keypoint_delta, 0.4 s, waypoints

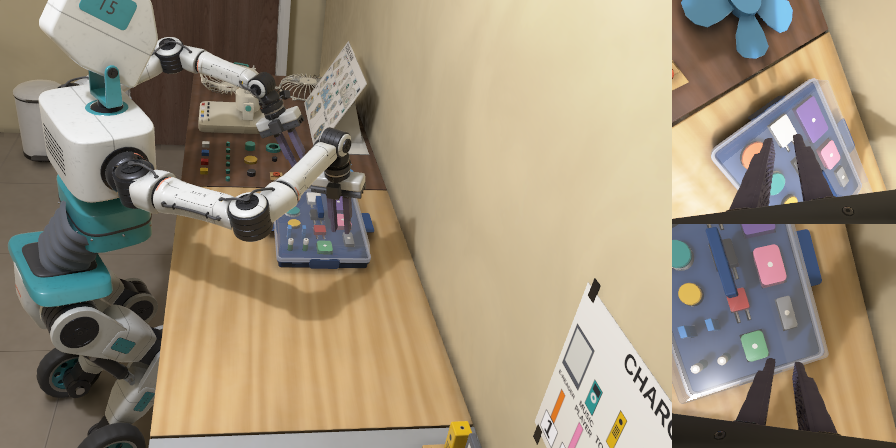R 110 968 1473, 16 98 10, 95 -12 -30, 24. L -10 962 1780, 49 86 -14, 83 -51 -23, 26. Base. Camera 1091, 5 55 84, 100 -10 0

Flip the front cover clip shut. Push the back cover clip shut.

R543501590528495517502499477 L459495415476512479499502523 B500500500
